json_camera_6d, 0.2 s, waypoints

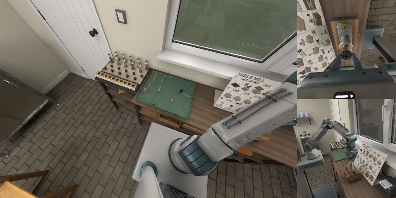R 712 116 552, -31 36 88, -38 80 -46, 34. Base. Camera 754, 0 -50 -87
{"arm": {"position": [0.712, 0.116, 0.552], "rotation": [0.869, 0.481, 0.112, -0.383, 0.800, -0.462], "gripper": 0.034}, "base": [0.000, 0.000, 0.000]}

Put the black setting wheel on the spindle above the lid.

{"arm": {"position": [0.712, 0.122, 0.564], "rotation": [0.869, 0.481, 0.112, -0.383, 0.799, -0.463], "gripper": 0.000}, "base": [0.000, 0.000, 0.000]}
